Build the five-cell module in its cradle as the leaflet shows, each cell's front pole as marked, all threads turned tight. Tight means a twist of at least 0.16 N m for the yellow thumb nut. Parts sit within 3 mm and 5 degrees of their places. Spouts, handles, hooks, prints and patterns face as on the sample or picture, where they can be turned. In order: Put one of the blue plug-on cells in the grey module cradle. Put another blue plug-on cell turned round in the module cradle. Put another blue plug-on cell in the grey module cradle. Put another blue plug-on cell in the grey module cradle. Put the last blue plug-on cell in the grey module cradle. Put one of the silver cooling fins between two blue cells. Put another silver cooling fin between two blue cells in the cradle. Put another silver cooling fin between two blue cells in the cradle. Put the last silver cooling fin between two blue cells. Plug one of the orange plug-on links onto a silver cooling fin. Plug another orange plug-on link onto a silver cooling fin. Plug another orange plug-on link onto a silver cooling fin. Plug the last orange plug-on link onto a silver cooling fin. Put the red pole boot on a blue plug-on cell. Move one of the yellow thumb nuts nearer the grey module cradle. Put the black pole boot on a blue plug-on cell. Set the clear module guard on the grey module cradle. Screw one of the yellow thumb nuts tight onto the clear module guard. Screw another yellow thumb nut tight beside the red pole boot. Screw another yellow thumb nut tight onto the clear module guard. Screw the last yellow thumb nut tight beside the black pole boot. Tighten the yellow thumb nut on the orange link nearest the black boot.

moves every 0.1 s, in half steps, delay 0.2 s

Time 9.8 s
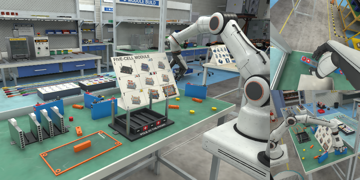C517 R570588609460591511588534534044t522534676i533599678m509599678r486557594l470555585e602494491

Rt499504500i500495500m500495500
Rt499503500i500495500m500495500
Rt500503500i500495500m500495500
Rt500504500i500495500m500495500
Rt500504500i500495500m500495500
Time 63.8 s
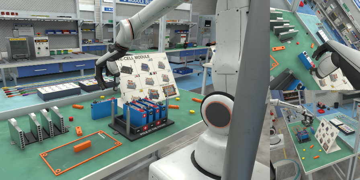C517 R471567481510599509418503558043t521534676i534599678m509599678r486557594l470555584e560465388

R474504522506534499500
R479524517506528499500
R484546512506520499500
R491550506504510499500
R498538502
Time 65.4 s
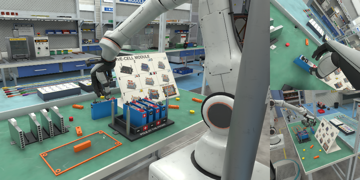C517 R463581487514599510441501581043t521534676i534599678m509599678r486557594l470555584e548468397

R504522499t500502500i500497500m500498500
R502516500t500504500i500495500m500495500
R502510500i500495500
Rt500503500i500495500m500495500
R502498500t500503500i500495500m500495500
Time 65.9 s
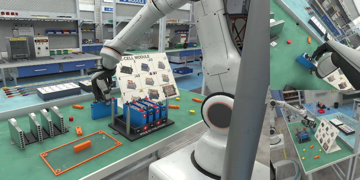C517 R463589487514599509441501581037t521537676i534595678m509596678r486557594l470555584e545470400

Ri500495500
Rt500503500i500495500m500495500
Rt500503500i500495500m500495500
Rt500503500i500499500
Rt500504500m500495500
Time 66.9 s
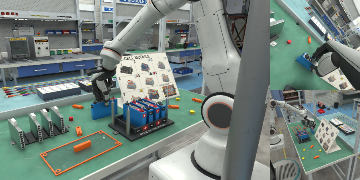C517 R463589487514599510441500581021t522543676i534585678m509586678r486557593l470556583e545470400

Rm499481491r500500496l501501496
Ri497479492r500500496
Rr499501496l500501497
Rr499501496l500501497
hold
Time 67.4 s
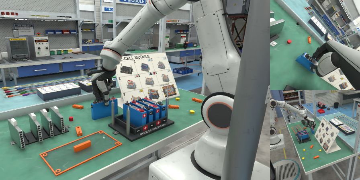C517 R463589487514599510441501581018t521546676i533585678m509585677r487557586l470557577e545470400

R502492498r500501497l500501497
R504474499
R504452499500498500500
R512426497500490500500r500502498l500501499
R523414493500482498500
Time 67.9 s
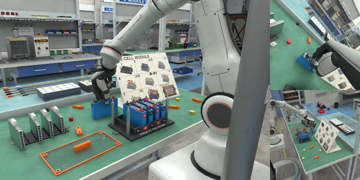C517 R464586487514599510441501581018t522545676i533585678m509585677r486558581l469558573e545469399

R532428489500474498500
R538452486500468498500t504537485r499502499
R542468485500466498500
R542470487500466498500
R542472485499466496500
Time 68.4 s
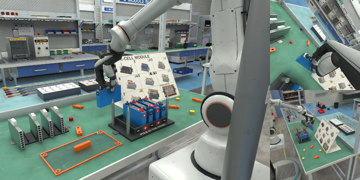C517 R471570485513598513425501566018t522545676i533585678m509585677r486560580l469559572e557466391

R542472485499464496500
R541472481500464498500
R538470479500464498500
R536470476499462496500
R533470474499462496500
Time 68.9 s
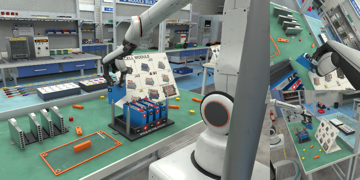C517 R482562480510598519406503534018t522545676i533585678m509585677r486561579l469559572e566465382

R530470471499462496500
R526472470499462496500
R521472467499464496500
R519472463500464498500
R516470460500462498500
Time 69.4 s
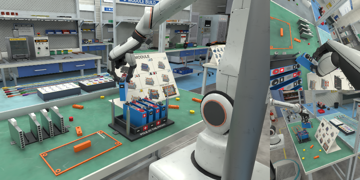C517 R488556473505597523400505501018t522545676i533585678m509585677r486561579l469559572e569465377

R513472458499462496500
R511474457499462496500
R509478455499464496500
R509490455499464496500
R509508455500462498500
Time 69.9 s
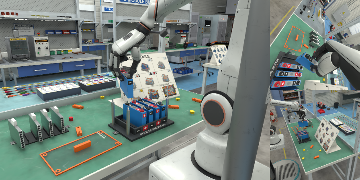C517 R491549462498597526406507467018t522545676i533585678m509585677r486561579l469559572e571465373

R508538459500466498500
R505570466500472498500
R505590476500480498500
R505594487498488498500
R503576493498496500500
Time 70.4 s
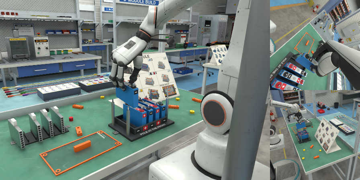C517 R492560452491596526421509440018t522546676i533585678m509585677r486561579l469559572e571465373

R502550498
R503526497
hold
R502496500
hold
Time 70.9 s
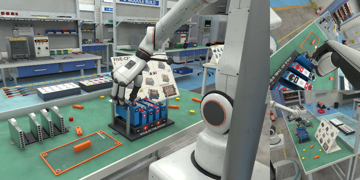C517 R493576450491596525423509437018t522545676i533585678m509585677r486561579l469559572e568465379

hold
hold
R502506500502500502500
R502514498
R505518495
R507516492
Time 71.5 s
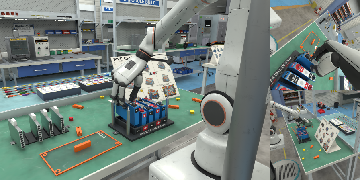C517 R493576451490596525423509437018t522545676i533585678m509585677r486561579l469559572e568465379

R505514495498500498500
R500514502495500497500
R498518511491500498500
R499518515488500501500
R501516512488502503500
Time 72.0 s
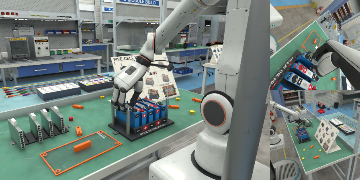C517 R493582450491597524423509437018t522545676i533585678m509585677r486561579l469559572e566465382

R502512508492502502500
R502506502
R502500500
hold
hold
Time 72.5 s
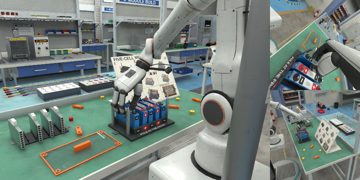C517 R493586452491598515422503437018t521545676i533585678m509585677r486561579l469559572e562465390

R500502498t502519494i499490497m499490496
R497500497t501500500i500499500m500499500
R495498497t500499500i500501500m500501500
R495498495t500499500i500502500m500502500
R497498497t500500499i500503500m500503500
Rt500500499i500504500m500503500
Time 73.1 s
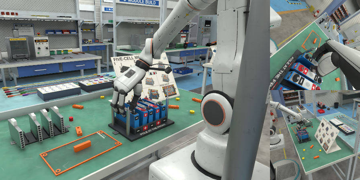C517 R492586452491598516422503437022t522542676i534586678m509586678r486561579l469559572e562465390

Rt500499500i500505500m500505500r500498505l501498503
Ri500504500l501497505
Ri500503500m500503500r500497510l501497508
Rl500499505
R502488500t499500500m500501500r500500505l500500504
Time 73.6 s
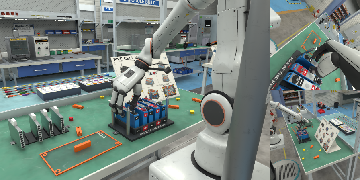C517 R492586451491598516422503437031t522539676i534592678m509592678r486559583l469557575e562465390

R500470500r500500503l501500502
R487450497t500503500i500499500m500499500r500499504l501499504
R467432491498498498500t501511498i500495499m500495499r500499501l501500501
R442438486t502519495i499491498m499491497r500500496l501501497
R418462481497498497500t502522494i499489497m499489496r500500496l501501496
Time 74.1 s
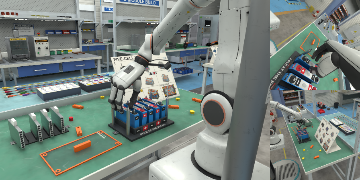C517 R491580451491598516422503437033t521539676i533593678m509593678r486557592l469556582e564465387

R405484476495496497500t499493502i500503501m500503501r500500503l500500502
R398494475494496499500i501507502r500500503l500498504
R396496476494498501500r500500503
R398498475496498501500r500500501l501500502
R398496473496496501500
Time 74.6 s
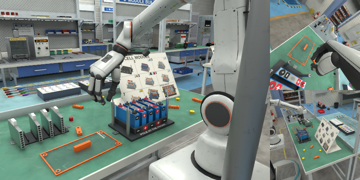C517 R469570445494599512424504435020t522547675i533589677m509589677r486557593l469556583e558466391

R400496475496496501500
R398496475496496501500
R398498475494498501500
R398498475494498501500
R400496475496496501500
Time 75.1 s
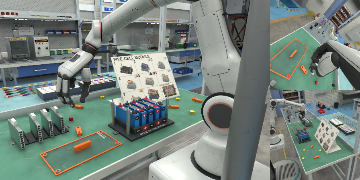C517 R440569438497600508426503433028t521541677i534591678m509591677r486557594l470556585e542470400

R400496475496496501500
R398496473496498501500
R398496475496498501500
R401496477496498501500
R405502478496498501500
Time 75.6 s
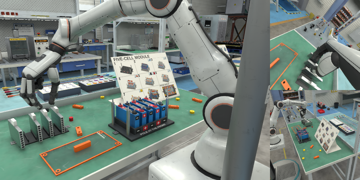C517 R412569430500600504428502430028t521541677i534591678m509591677r486557594l470556585e521481406

R412510480497498503500
R435518485497498503500
R470526492
R491522498
hold
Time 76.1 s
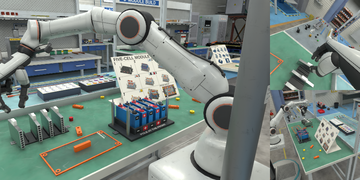C517 R388570424502600500430501429028t521541677i534591678m509591677r486557594l470556585e501501409

R502500502
hold
hold
hold
R504512501
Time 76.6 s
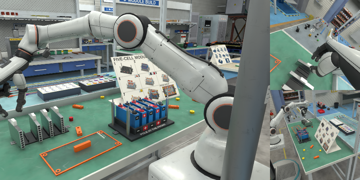C517 R386574423501600500430500429028t521541677i534591678m509591677r486557594l470556585e500502410

R504524501
R504532501500502500500
R504534501
R504526499
R504516499t500504500i500497500m500498500
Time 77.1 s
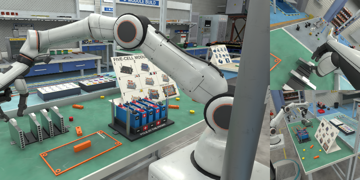C517 R387580424501600500429500429028t521541677i534591678m509591677r486557594l470556585e500502410

R504510499t500506500i500495500m500496500
R502508500i500495500
Rt500505500i500495500m500496500
Rt500504500i500495500m500496500
Rt500504500i500495500m500496500
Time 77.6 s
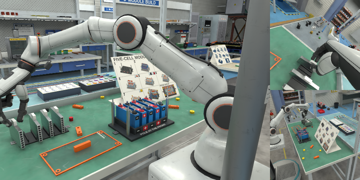C517 R387584424501600500429500429018t521547677i534586678m509587677r486557594l470556585e500503410

R504498499t500504500i500495500m500496500
Rt500504500i500495500m500496500
Rt500499500i500499500m500496500
Rm500496500
Rt501509498i499495499m500498499l500500499
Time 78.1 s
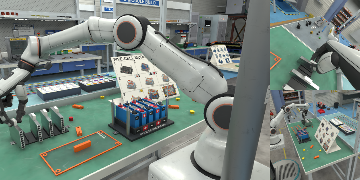C517 R387584424501600500429500429009t521551677i534580679m509582678r486557594l470556585e500503410

Rt502526492i497487496m499492496r500501497l500500497
Rt504539484i496481492m499486492r500500496l501500496
R502494500t505541481i495478490m499482490r500500496l501501496
R502478502t505541481i495477490m499481490r500500496l501501496
R504454501r500500496l501501496
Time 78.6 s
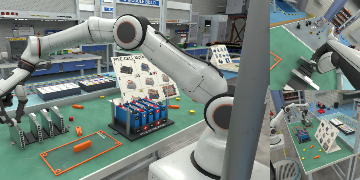C517 R387584424501600500429500429005t521554676i534579678m509580677r486557590l470556582e500503410

R513426503r500501496
R522408506r500501496l500501497
R539406510r500501496l500501497
R557412516500502500500
R575430525502502500500r499501497l500501497
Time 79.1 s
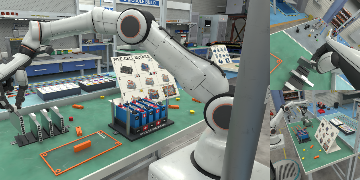C517 R390568425500600500429500429004t521554676i532580678m509580677r486558584l470557576e503499409

R589450532502502500500
R599468534
R602480535500502500500r500502498l500501499
R604486535
R604488537502502498500
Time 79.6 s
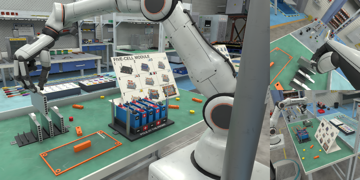C517 R411553433498600501428500431004t521554676i532580678m509580677r486559581l469559573e520483407

R602490535
R604490537502502498500
R606490536502502498500
R606488534502502498500
R604490535
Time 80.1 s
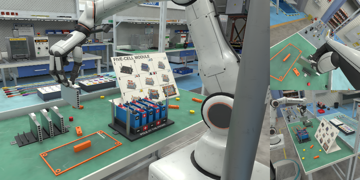C517 R439550444497600503426499433004t521554676i532580678m509580677r486560580l469560572e539472403

R604490537502502498500
R604490537
R604490535502502498500
R606490536
R604490537
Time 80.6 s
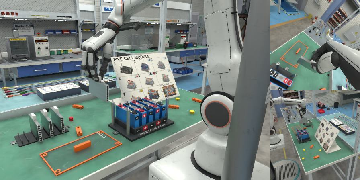C517 R466548454496600504425500434004t521554676i532580678m509580677r486560580l469560572e553467397

R602490537501502496500
R604490537
R604490535502502498500
R602492537502502498500
R602492537502502498500
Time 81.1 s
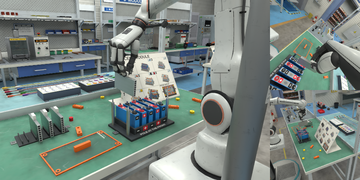C517 R494545464495600506424500435004t521554676i532580678m509580677r486560580l469560572e561466393

R600498535
R584522529499502496500
R562546521499502496500
R533550511
R511538504
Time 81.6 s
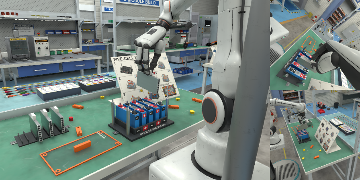C517 R519547473494600507422500437004t521554676i532580678m509580677r486560580l469560572e564466393

R502520500502500498500t505539482r499501499
hold
hold
hold
hold
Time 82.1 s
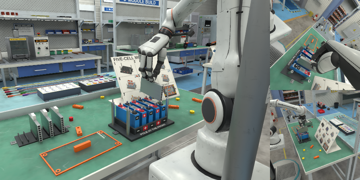C517 R521553474495600507422501437004t521554676i532580678m509580677r485561579l469560572e564466395

hold
hold
R500500498
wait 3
R504510499498500502500
R506522499499500504500
R504532499499500504500
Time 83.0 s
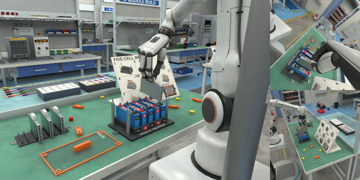C517 R521554474496600507422501437004t521554676i532580678m509580677r485561579l469560572e564466395

R502538498
R502550498
R502554500
R502548500
R502538498
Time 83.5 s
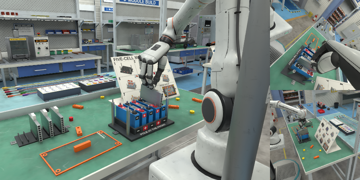C517 R522564474493600506422498437004t521554676i532580678m509580677r485561579l469560572e564466398

R502528498
R502520498
R505518495
R507518492
R503516497498500498500
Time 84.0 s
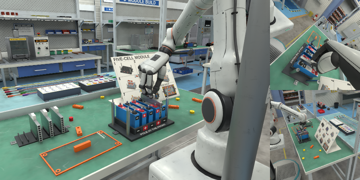C517 R522574474493600506422498437004t521554676i532580678m509580677r485561579l469560572e563467402

R497516505495500495500
R492516510492500492500
R490514512490500492500
R495510507
hold
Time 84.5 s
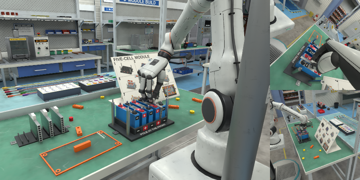C517 R522579474497600502422499437004t521554676i532580679m509580677r485561579l469560572e562469407

R502502500502500500500t504538483
hold
hold
R502500500t503530488i498482493m499486493
R502498500t501510497i500494498m500495498
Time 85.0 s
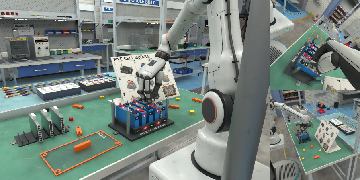C517 R521580475499600499422499438004t521554676i532580679m509580677r485561579l469560572e561470410

Rt500499500i500501500m500501500
Rt500499500m500501500
R502498500t500499500i499502500m500502500
Rt500498500i499502500m500502500
Rt500494499i499506499m500505499r500499502l500499502
Rt500493500i500506499m500507500l500500504
